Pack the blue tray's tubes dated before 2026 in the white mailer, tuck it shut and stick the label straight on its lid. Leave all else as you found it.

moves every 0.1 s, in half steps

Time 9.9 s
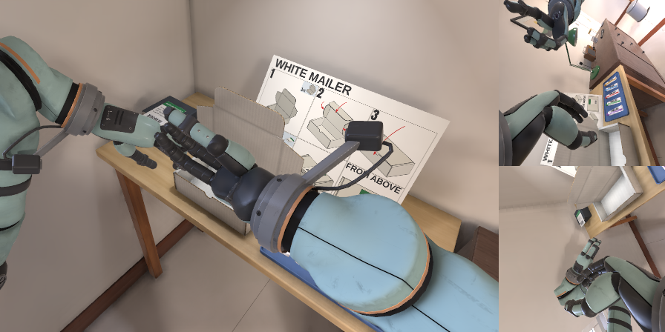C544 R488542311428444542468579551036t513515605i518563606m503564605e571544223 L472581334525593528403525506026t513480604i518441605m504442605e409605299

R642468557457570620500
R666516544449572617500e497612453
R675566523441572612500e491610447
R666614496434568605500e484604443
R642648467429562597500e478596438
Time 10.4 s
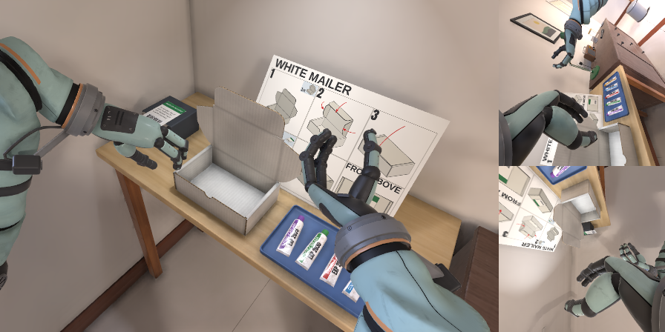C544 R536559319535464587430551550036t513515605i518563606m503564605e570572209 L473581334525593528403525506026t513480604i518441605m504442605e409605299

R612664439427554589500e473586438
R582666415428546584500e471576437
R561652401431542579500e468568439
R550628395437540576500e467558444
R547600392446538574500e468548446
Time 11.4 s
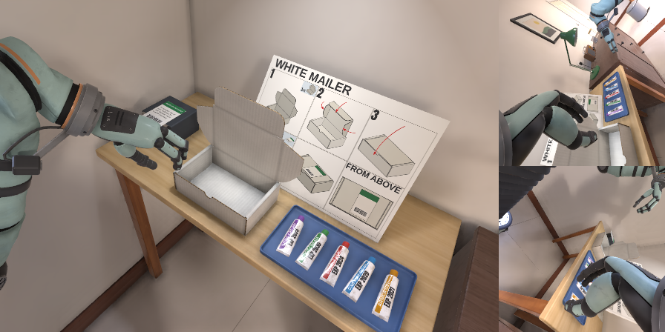C544 R563618267529593524429504570036t513515605i518563606m503564605e555601178 L473581334525593528403525506026t513480604i518441605m504442605e409605299

R508514446485512528500e485510479
R503510462490508520500e491508485
R501504477494504510500e495504492
R501498491498502503500e499500497
hold
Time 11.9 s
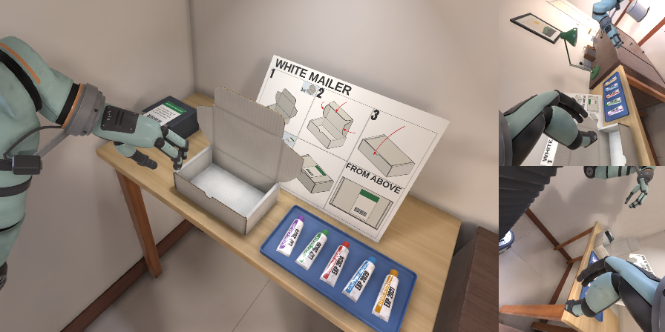C544 R564621260518597516432500574036t513515605i518563606m503564605e552603174 L473581334525593528403525506026t513480604i518441605m504442605e409605299

hold
R498498499
hold
hold
hold
R497498501
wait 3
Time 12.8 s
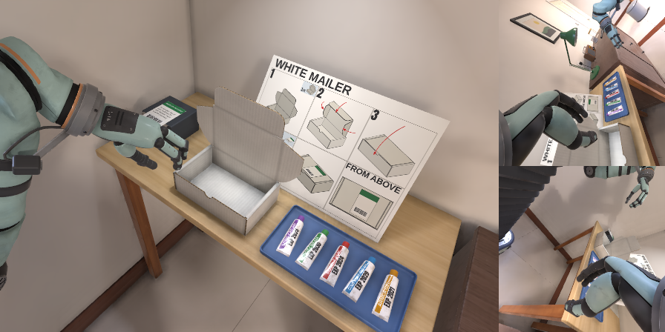C544 R564621260518597516432500574036t513515605i518563606m503564605e552603174 L473581334525593528403525506026t513480604i518441605m504442605e409605299

B503502503
B510508511
B520517522
B529526532
B537532540
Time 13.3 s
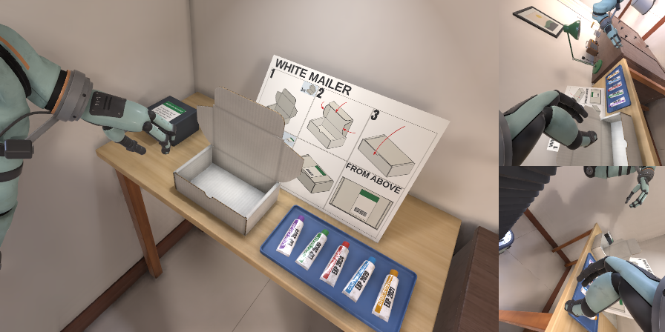C544 R561621277517597518428499569036t513515605i518563606m503564605e554603191 L465580344523592530403524500026t513480604i518441605m504442605e404605306

B542537547
B544540550
B543539549
B541536545
R498494492 B536531539
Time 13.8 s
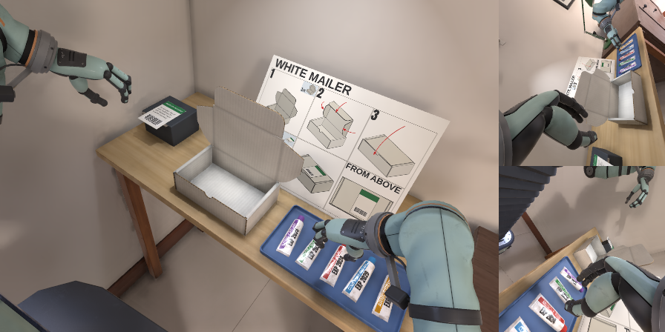C544 R546621324513597520417500556036t513515605i518563606m503564605e554603241 L441581374518593533404524484026t513480604i518441605m504442605e385605327

B527524531
B518516521
hold
hold
hold
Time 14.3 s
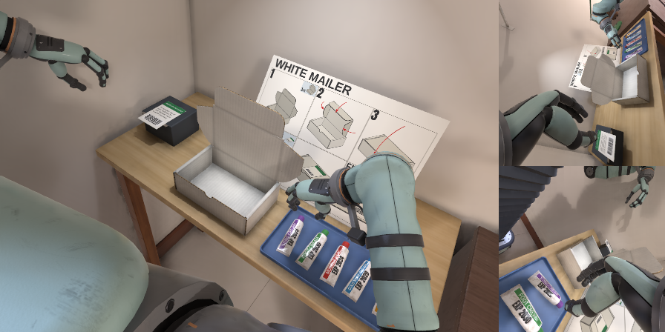C544 R536621344512597521413500549036t513515605i518563606m503564605e552603258 L427581386516593534406525476026t513480604i518441605m504442605e377605333

hold
hold
hold
hold
hold
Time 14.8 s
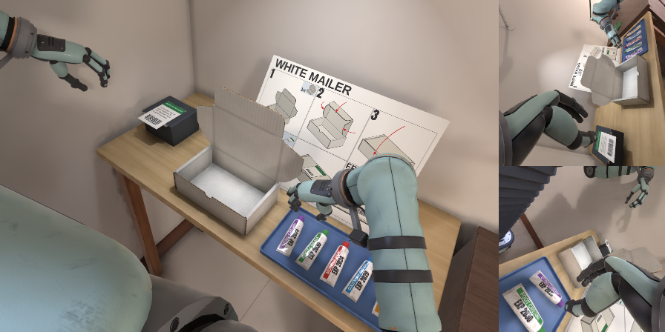C544 R537621345512597521413500549036t513515605i518563606m503564605e552603258 L428581386516593534406525476026t513480604i518441605m504442605e378605333

hold
hold
R498514506
R496532517
R497546524
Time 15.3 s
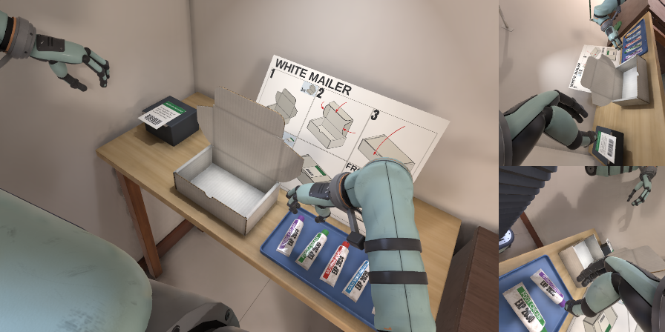C544 R537625346512597521413500549036t513515605i518563606m503564605e550604259 L428581386515593534406525476026t513480604i518441605m504442605e378605333

R497552527500502500500
R496544521
R496534514
R498534506e476512504
R500538500
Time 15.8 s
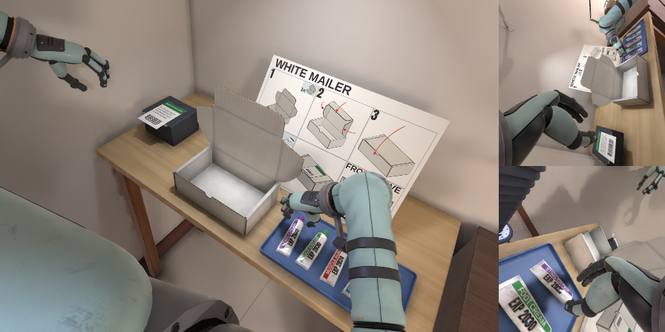C544 R536638351511597521413500550036t513515605i518563606m503564605e544607262 L428581386515593534406525476026t513480604i518441605m504442605e378605333

R499536497
R499532497t500503500i500496500m500497500
R501520498t500509500i500491500m500492500
R501508498t500513500i500488500m500488500
Rt500503499i500497499m500499499
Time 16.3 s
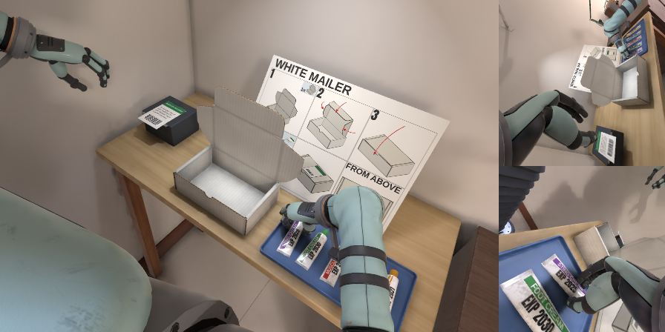C544 R536645351512597521413500550022t513522605i518556606m503556605e541609262 L428581386515593534406525476026t513480604i518441605m504442605e378605333

R498498499t501507498i500495498m500499499
R498500499t501512496i500493497m500499499
Rt501513496i500491497m500497499
Rm500497499
hold
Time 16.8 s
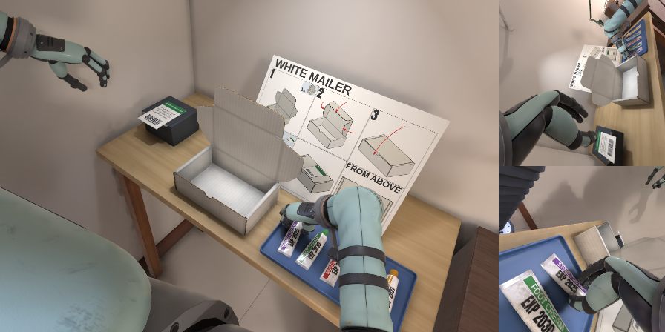C544 R536645351512597521413500550020t512523604i518555605m503556604e541609262 L428581386516593534406525476026t513480604i518441605m504442605e378605333

R499494497t502512497i499491498m500497499
R499474497
R501448498501502498500
R498424499e521488508
R490410501500502500500e524484515
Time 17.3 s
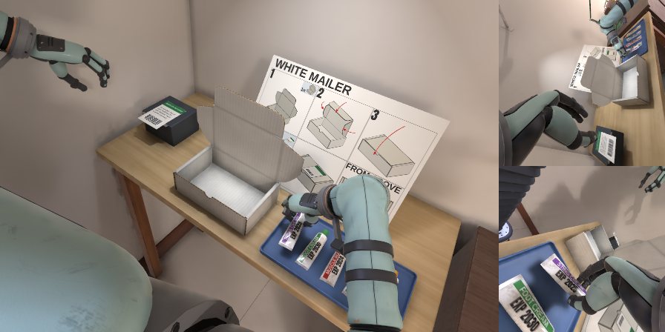C544 R536635351513597521414500551020t513523604i517556605m503556604e544607262 L428581386516593534406525476026t513480604i518441605m504442605e378605333

R462416507499504502500
R434434515499504502500
R416458525500504500500
R408480534e460506548
R413490547502504501500e449506558
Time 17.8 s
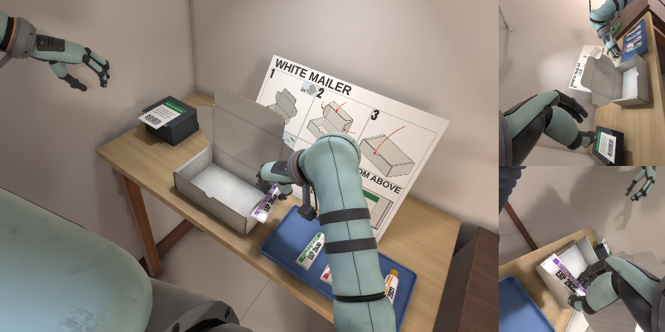C544 R518621357514597520416501554020t513523604i517556605m503556604e542606272 L428581386515593534406525476026t513480604i518441605m504442605e378605333

R419492560e450496563
R424494568502504501500e454486568
R426496572e477470570
R429498571500504500500e496454573
R434504570502504501500e500448571
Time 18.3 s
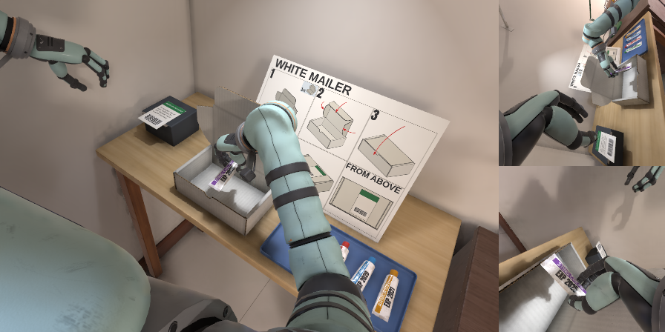C544 R496620376514597519418501557020t513523604i517556605m503556604e533599291 L427581386515593534406525476026t513480604i518441605m504442605e378605333

R449524558e498456556
R465544544502502501500e496468540
R486560526e496484521
R502568511e492502502
R507560504
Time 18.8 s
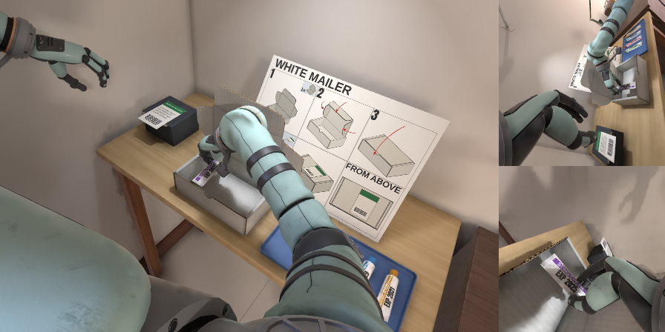C544 R488634387515597519419501558020t513523604i517556605m503556604e531592301 L427581386516593534406525476026t513480604i518441605m504442605e378605333

R506552502
R506542499
R502530497t501509498i500493498
R501516498t500503500i500498500m500499500
R501504498t500499500i500501500m500501500
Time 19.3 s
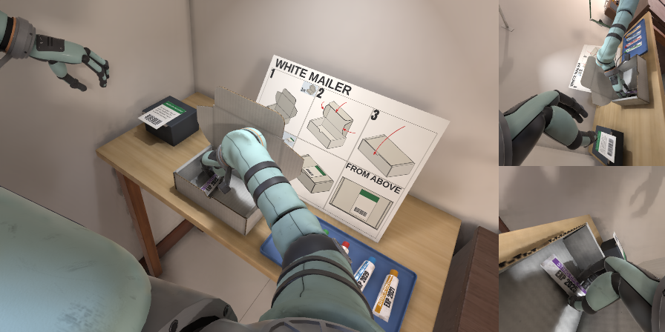C544 R488645388514597519419500558021t513523604i518556605m503556604e528594300 L427581386516593534406525476026t513480604i518441605m504442605e378605333

Rt500499500i500501500m500502500
Rt500499500i500502500m500502500
Rt500498500i500502500m500503500
Rt500497500i500503500
Ri500503500
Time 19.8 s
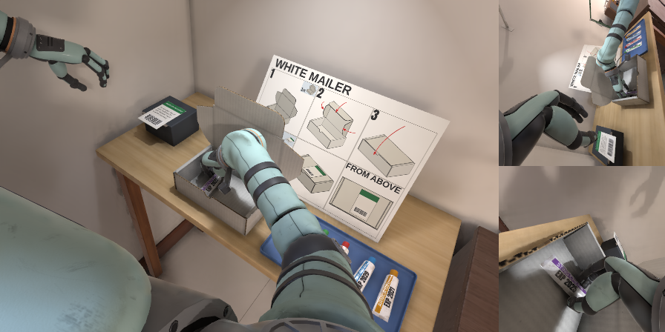C544 R488645388514597519419500558027t512520604i518559606m503559605e528594300 L427581386516593534406525476026t513480604i518441605m504442605e378605333

hold
R502496497t500499500m500501501
hold
Rt500499500
R501496498
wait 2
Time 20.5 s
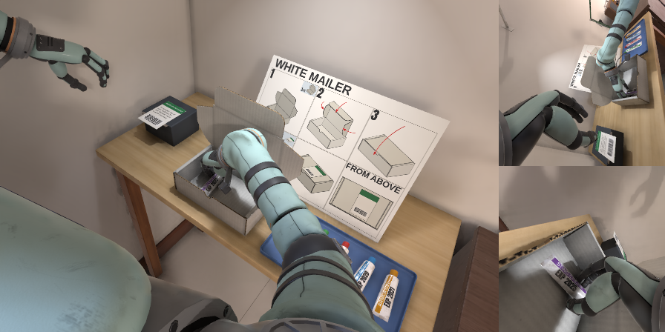C544 R488645388514597519419500558030t512518604i518561606m503561606e528594300 L427581386516593534406525476026t513480604i518441605m504442605e378605333

R502472497
R502446497
R503424495
R509410489t501497500i500502500m500503500
R527422469
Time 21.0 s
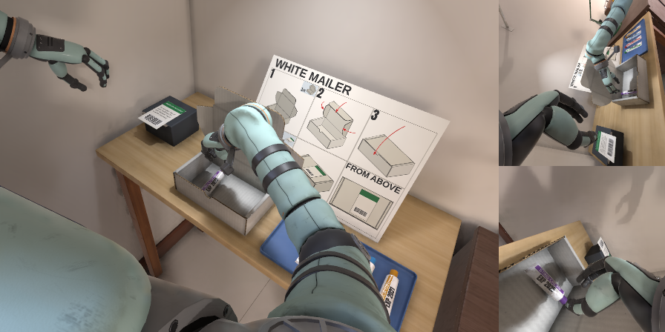C544 R489630387514597520419500558032t512517604i518562606m503561606e534592300 L427581386516593534406525476026t513480604i518441605m504442605e378605333

R549442448i500502500
R565466432t500499500
R572486425499498502500
R574494424
R574496424
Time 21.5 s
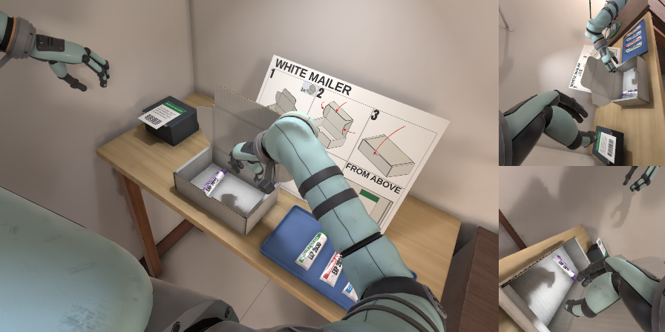C544 R506621370514597520418499558036t513515604i518563606m503564606e551593285 L428581386516593534406525476026t513480604i518441605m504442605e378605333

R574494424498498499500e552498422
R573496423
R576498425
R580500430
R583506437e532482423
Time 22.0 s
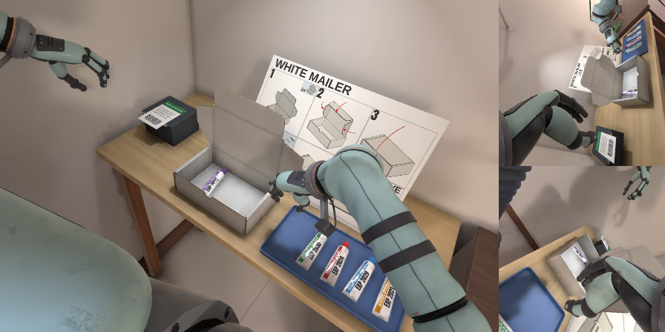C544 R530621348514597521418500557036t513515604i518563606m503564606e565590262 L428581386516593534406525476026t513480604i518441605m504442605e378605333

R588510444e525482431
R592514452498498499500e520480439
R592518459
R586528465
R575536472500500500500
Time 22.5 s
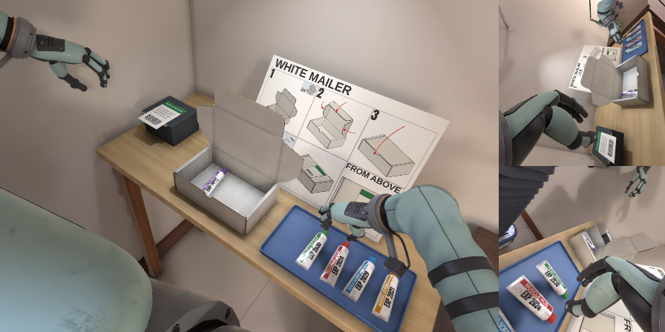C544 R555627337514597520417500556036t513515604i518563606m503564606e570585245 L428581386516593534406525476026t513480604i518441605m504442605e378605333

R547540482
R520538491
R504522498
hold
hold
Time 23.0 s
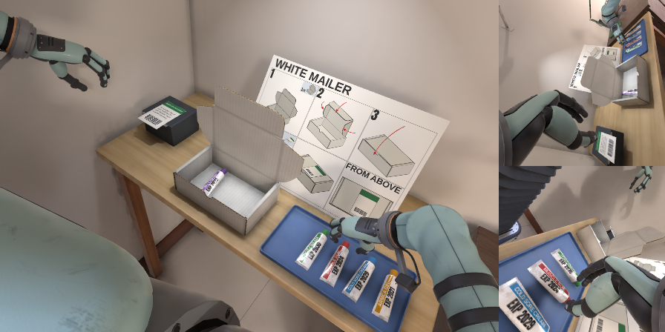C544 R559634335513597520417500556036t513515604i518563606m503564606e569587243 L428581386515593534406525476026t513480604i518441605m504442605e378605333

hold
hold
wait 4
R497512501
R497526501
R498532499
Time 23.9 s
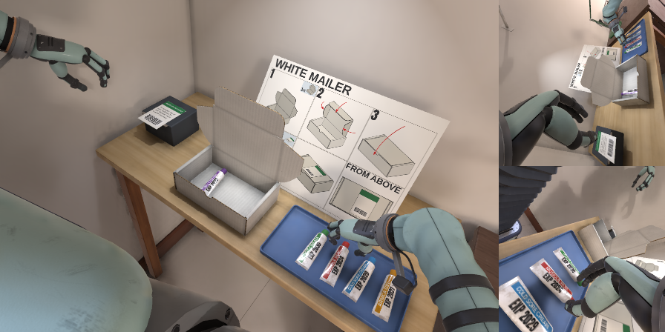C544 R559637335514597520417500556036t513515604i518563606m503564606e568589244 L428581386515593534406525476026t513480604i518441605m504442605e378605333

R498530499
R498526499
R498522499t500503500i500496500m500497500
R498514499t500508500i500491500m500491500
Rt500512500i500488500m500488500
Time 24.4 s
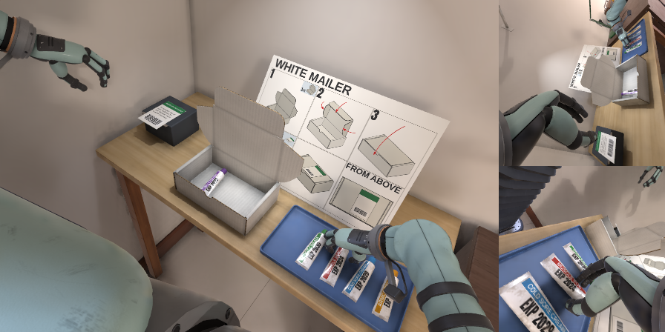C544 R559645335514597520417500556029t513518604i518560606m503560606e565592245 L428581386515593534406525476026t513480604i518441605m504442605e378605333

R498500499i500493499m500494499
Rt500499500i500497499m500497499
Rt500505498i500495498
Rt501511497i500493498m500497499
Rt502515496i499491498m500497499
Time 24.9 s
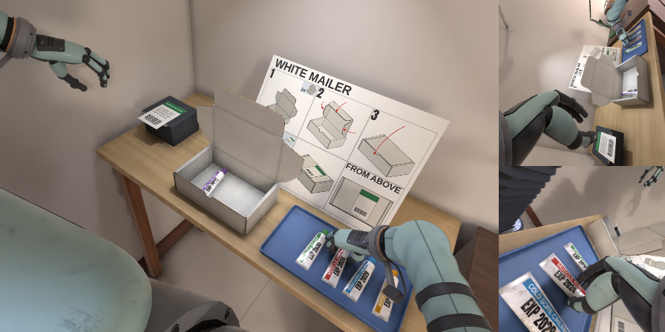C544 R559645336514597520417500556020t512521604i518554605m503554605e565592245 L428581386515593534406525476026t513480604i518441605m504442605e378605333

Rm500496499
R499494497i499491497
R499474497i500490497
R497450501e513486499
R485426505
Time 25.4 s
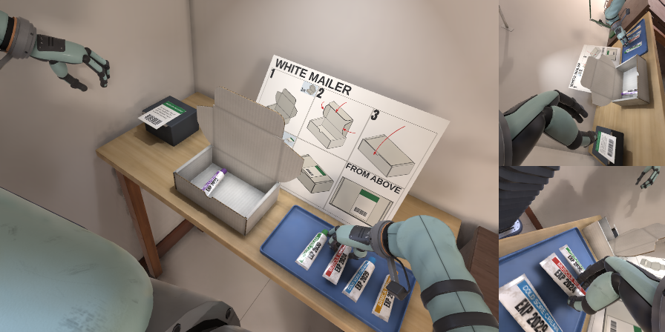C544 R559640336514597520417500556019t513522604i518554605m503554605e566590244 L428581386515593534406525476026t513480604i518441605m504442605e378605333

R469414508
R444428517
R423448527
R410462533499502502500
R407472538e483518556
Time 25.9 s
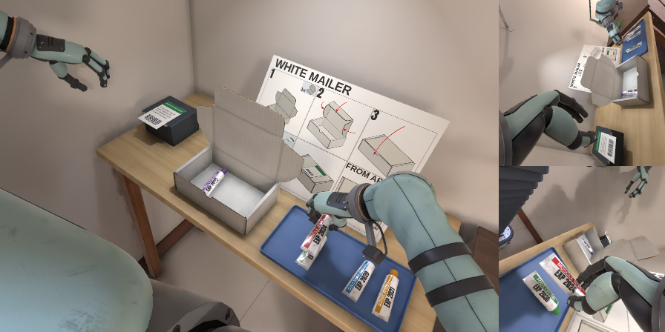C544 R542623341514597519418501557019t513522604i518554605m503554605e570586251 L428581386515593534406524476026t513480604i518441605m504442605e378605333

R410478545e474524567
R413484551502500501500
R419490560
R422494567
R424496570500502500500
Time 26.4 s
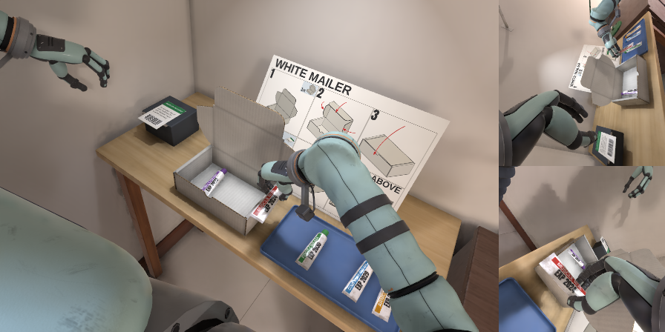C544 R518620357514597519418500557019t513522604i518554605m503554605e561591272 L428581386515593534406524476026t513480604i518441605m504442605e378605333

R426496572e446510582
R429496571e439506577
R431502568
R445522557
R463546543
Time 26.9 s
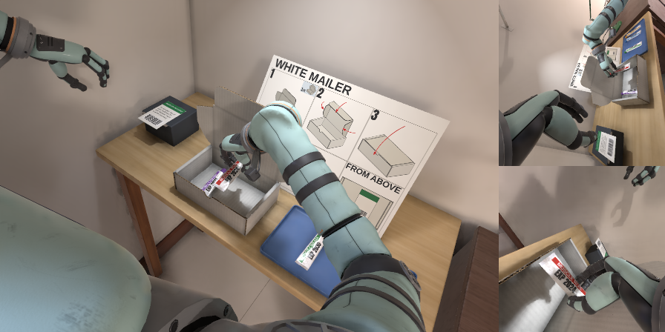C544 R499623377514597518419501558019t513522604i518554605m503554605e545592292 L427581386515593534406525476026t513480604i518441605m504442605e378605333

R484562525
R500570512503502499500
R505564503
R506552499
R506542499502500501500
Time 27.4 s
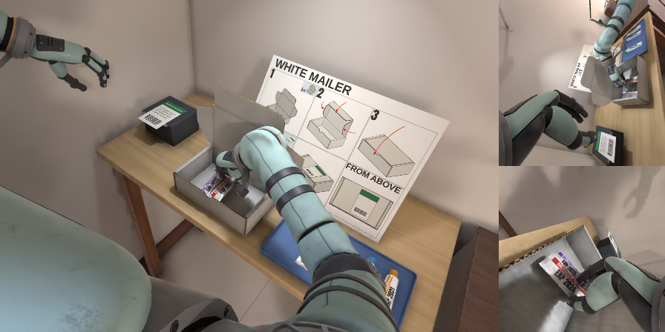C544 R497640381515597519419501559019t513522604i518554605m503554605e538596293 L427581386516593534406525476026t513480604i518441605m504442605e378605333

R503532499t501511497i499493498m501497499
R501518498t500504499i500498499m500499499
Rt500499500i500501500m500501500
Rt500499500i500501500m500501500
R502498497t500498500i500502500m500502500
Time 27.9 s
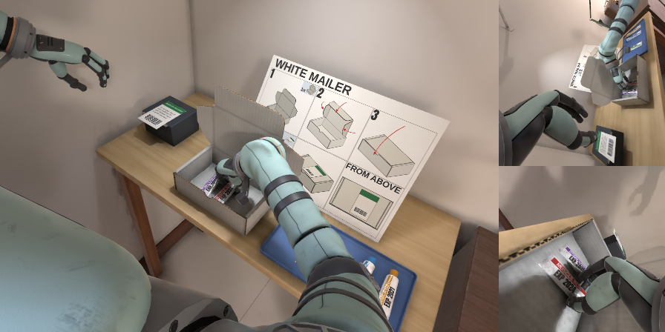C544 R498645381514597520419500559022t513520604i518555606m503555605e536597293 L427581386516593534406525476026t513480604i518441605m504442605e378605333

Rt500498500i500502500m500503500
Rt500496500i500506500m500506500
Rt500497500i500505500
Rt500499500i500503500
hold
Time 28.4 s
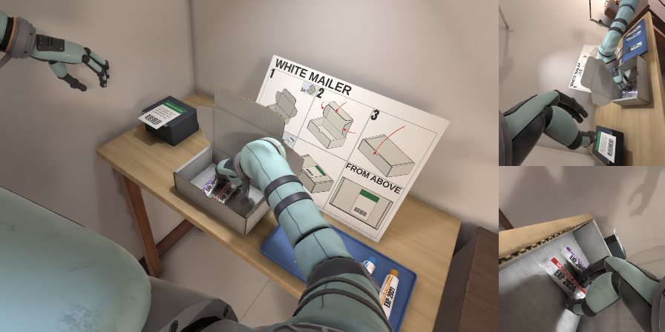C544 R498645381514597519419500559031t513517604i518561606m503561605e536597293 L427581386516593534406525476026t513480604i518441605m504442605e378605333

R500496496
hold
hold
hold
R501472498
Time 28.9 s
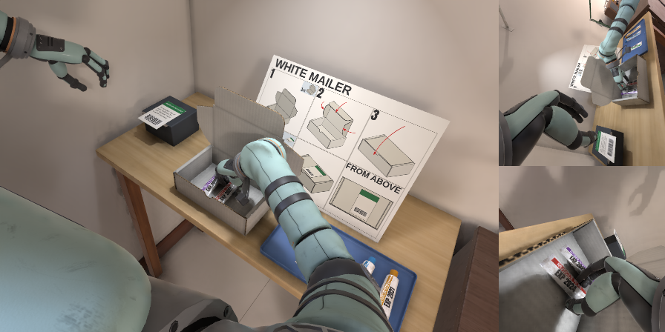C544 R498645381514597519419500559031t513517604i518561606m503561605e536597292 L427581386516593534406525476026t513480604i518441605m504442605e378605333

R501444498
R503422495
R510408488t500498500i500502500m500502500
R530420467500498500500
R553444443t500498500i500502500
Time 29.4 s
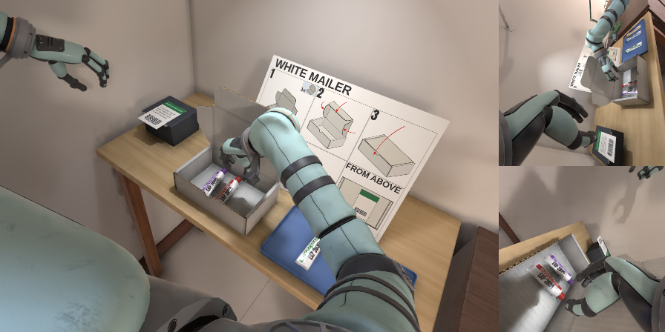C544 R502624376515597520419500558034t513516604i518563606m503563605e545592292 L427581386516593534406525476026t513480604i518441605m504442605e378605333

R567468429499498502500e559500438
R574486421499498502500e556502427
R575492420e556496419
R574494421498496499500e551490419
R575496422e548484417
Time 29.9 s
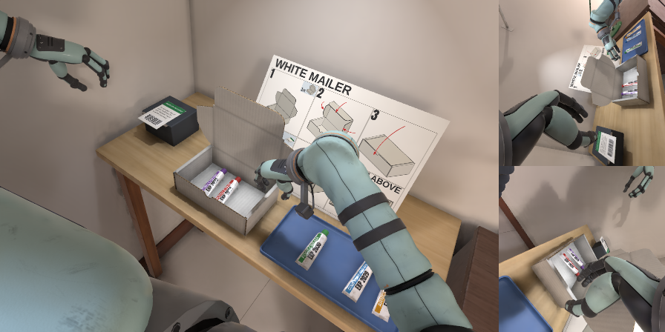C544 R523621355514597521417500556036t513515604i518563606m503563605e561591271 L428581386516593534406525476026t513480604i518441605m504442605e378605333

R577496423e542480415
R579500427499498502500e536478417
R583502432e529474421
R589506438498498499500e524472428
R590508444498498499500e519472436
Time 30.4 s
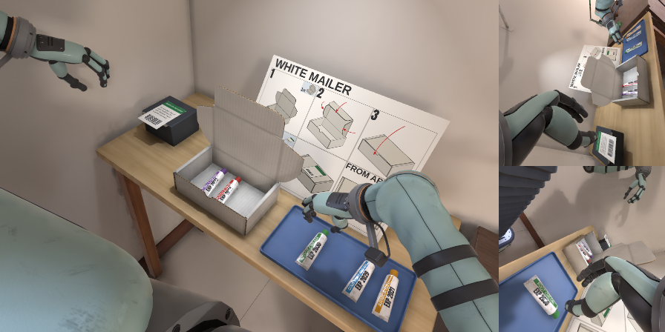C544 R546622337513597521416500555036t513515604i518563606m503563605e571585248 L428581386516593534406525476026t513480604i518441605m504442605e378605333

R593510447e512476444
R593510450500498500500e508478453
R592510452e506480461
R592512452498498499500e503484469
R588520454
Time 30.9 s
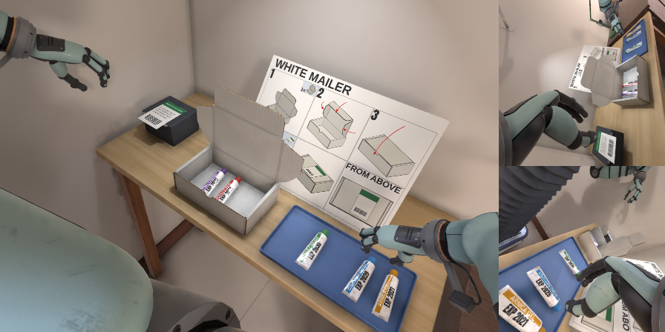C544 R572626324512597521415499553036t513515604i518563606m503563605e573579234 L428581386516593534406525476026t513480604i518441605m504442605e378605333

R575528460498498499500
R547536475
R519538488
R503524495
hold
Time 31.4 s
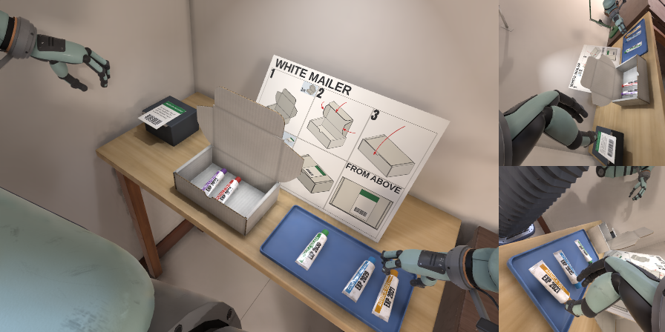C544 R581634319512597520415500552036t513515604i518563606m503563605e571581233 L428581386515593534406524476026t513480604i518441605m504442605e378605333

R496498500501500498500
hold
R498496499
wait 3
R497496501
hold
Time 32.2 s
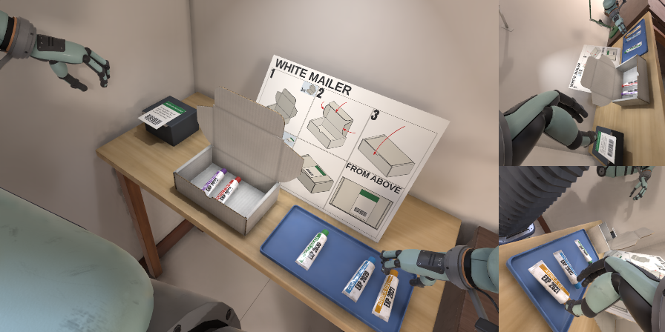C544 R581634319513597521415500552036t513515604i518563606m503563605e571582233 L428581386515593534406525476026t513480604i518441605m504442605e378605333

hold
hold
R498512499
R499526502500502500500
R499530502500504500500
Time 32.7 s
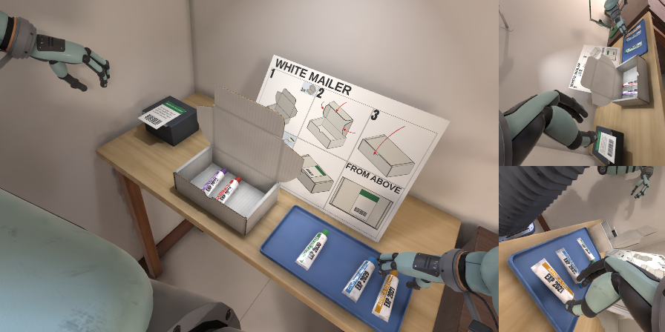C544 R581638320512597521415500553036t513515604i518563606m503563605e570583234 L428581386515593534406524476026t513480604i518441605m504442605e378605333

R500530500
R498526499
R498522499t500503500i500496500m500497500
R498514499t500509500i500491500m500491500
R498504499t500508500m500493500
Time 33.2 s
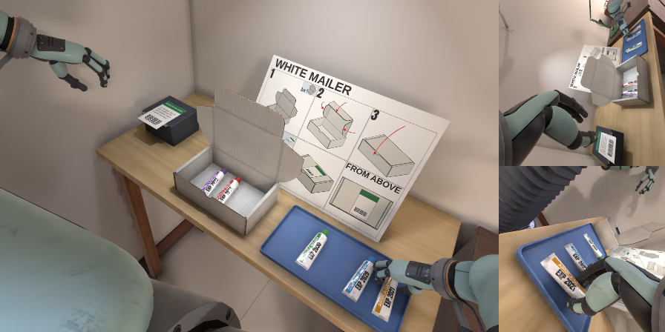C544 R581645320513597520416500554025t513520605i518558606m503558606e568587236 L428581386515593534406525476026t513480604i518441605m504442605e378605333

R498500499t500506499i500497499m500498499
Rt501509498i499494498m500498499
R498498499t501513496i499492497m500496498
hold
Ri500491498
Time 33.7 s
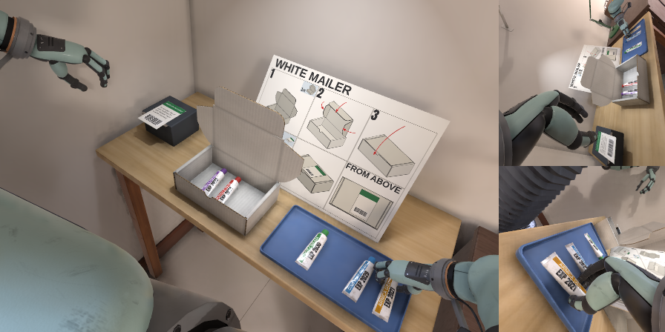C544 R581645320513597520416500554019t513524604i517556605m503556604e568587236 L428581386515593534406524476026t513480604i518441605m504442605e378605333

hold
R498492499t501511497 L500498500500502500500
R498474499 L508500503502510504500
R494450501 L517504506506522509500
R477432509500502500500 L526508512510534511500
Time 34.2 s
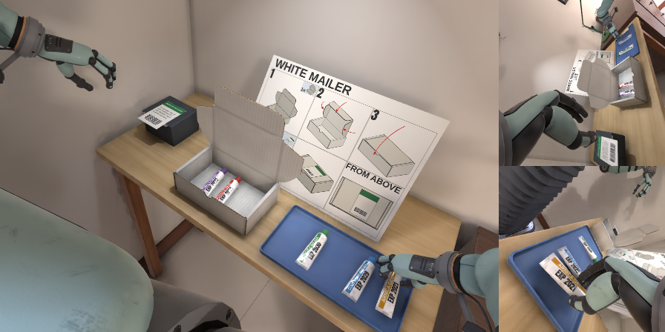C544 R580638320513597520416500554019t512524604i518555605m503556604e570585235 L431582387515592535403520489026t513480604i518441605m504442605e379604335

R454424520 L534510514512542515500e523486531
R433440531500502500500 L537510516513546517500e527482536
R416460539 L539510517513548517500e526480538
R408470544 L537512516513548517500e525478535
R407474545502502501500 L537512516514546516500
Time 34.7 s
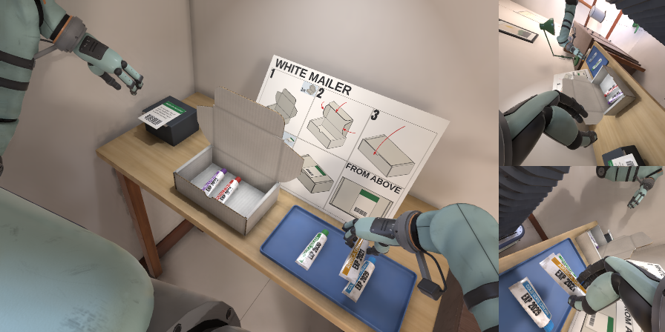C544 R559626330514597520417501555019t512524604i518555605m503556604e572581238 L442586393517591539406503535026t513480604i518441605m504442605e385599345

R407476543 L537510516514546516500
R407478543e490522553 L537510516514548519500
R409478546499502502500e485526564 L537510516514548519500
R412480553 L540510516514546516500
R415486560 L540510516514546516500e526462533
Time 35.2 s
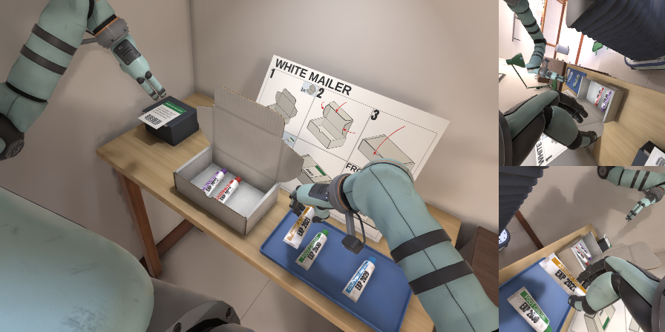C544 R534621344514597519418501557019t512524604i518555605m503556604e569587253 L453590398520589542433482572026t513480604i518441605m504442605e393591355

R419490564502502501500 L539510517514548516500e521456537
R424492568 L537510516514548516500e528456534
R428496573 L537510516513546517500e533456530
R430498574 L537508516514546519500e537452528
R432502570502502501500 L538508515515546517500e539454525
